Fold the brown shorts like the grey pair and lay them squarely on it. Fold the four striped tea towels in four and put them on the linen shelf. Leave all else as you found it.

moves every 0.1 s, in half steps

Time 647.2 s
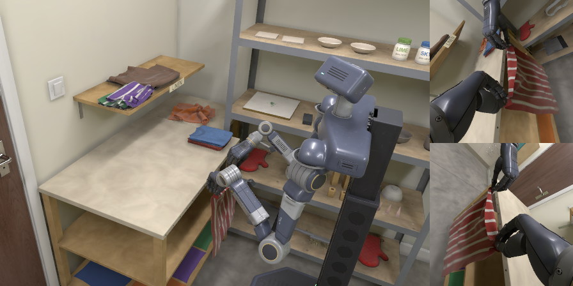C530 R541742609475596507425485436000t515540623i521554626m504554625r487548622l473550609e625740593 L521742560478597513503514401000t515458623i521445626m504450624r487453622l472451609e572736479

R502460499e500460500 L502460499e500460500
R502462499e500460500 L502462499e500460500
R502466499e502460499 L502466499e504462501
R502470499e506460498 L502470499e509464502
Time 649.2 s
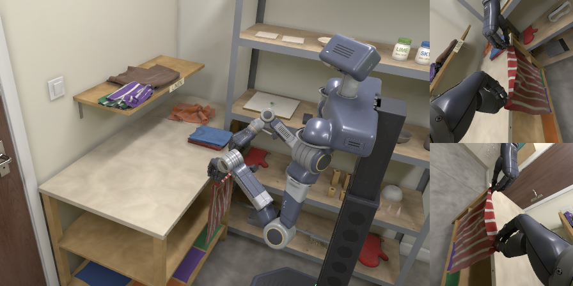C530 R541725609475596507425485436000t515540623i521554626m504554625r487548622l473550609e626722593 L520725560478597513503514401000t515458623i521445626m504450624r487453622l472451609e573718479

R502450499e495458503 L502452499e491456498
R502446499e491458504 L502446499e486454495
R502452499e494458502 L502452499e493456498
R502458499e498458501 L502458499e500458500
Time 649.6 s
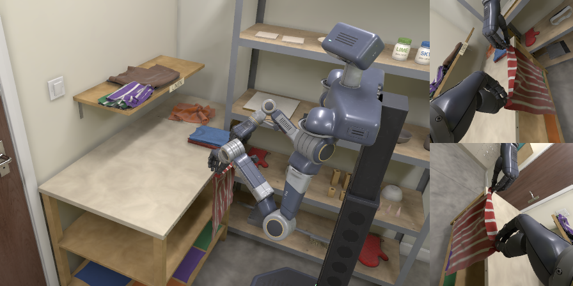C530 R541714609475596507425485436000t515540623i521554626m504554625r487548622l473550609e625712593 L520714560478597513503514401000t515458623i521445626m504450624r487453622l472451609e572709479

R502456499e498458501 L502456499e498458499
R502458499e500458500 L502458499e500458500
R502460499e500458500 L502460499e500458500
R502458499e498460501 L501458498e498458499
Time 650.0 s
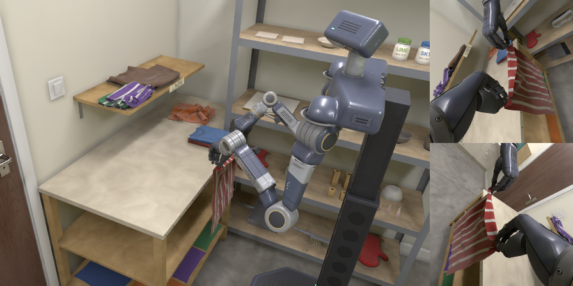C530 R541705609475596507425485436000t515540623i521554626m504554625r487548622l473550609e625703593 L520705560478597513503514401000t515458623i521445626m504450624r487453622l472451609e572699479

R502458499e498460501 L501458498e498460501
R502458499e498460501 L502458499e498460501
R502460499e500460500 L504460499e500460500
R502460499e500460500 L502460499e498460499
